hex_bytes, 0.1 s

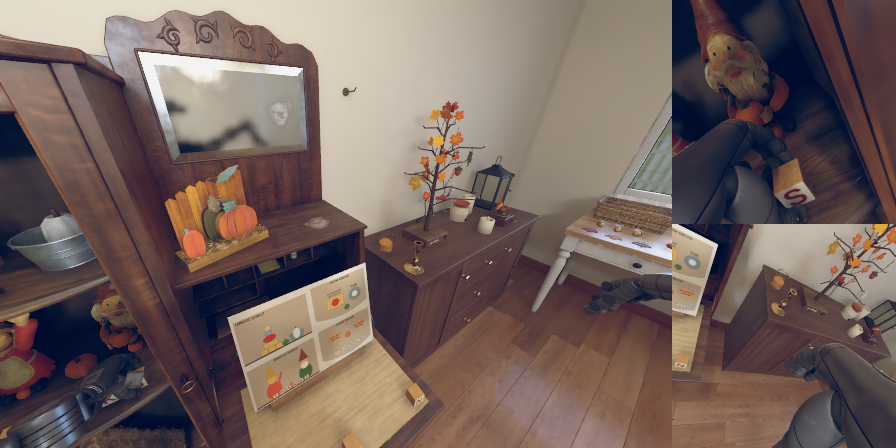R 418 279 200, 0 100 0, -7 0 100, 96, tips 15 -12 123, 21 106 124, 4 106 125, -13 107 122, -28 104 102. L -506 600 328, -3 94 35, 56 30 -77, 44, tips 15 -17 124, 23 -77 125, 6 -77 125, -10 -41 63, -22 -40 57. Base. Camera 745, 0 45 89, 100 0 0

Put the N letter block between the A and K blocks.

8008008008008008000008008008008008008008008008008008008008008008008007FD7F98008008008938008008008008008008008008008008008008097FB80D800800800
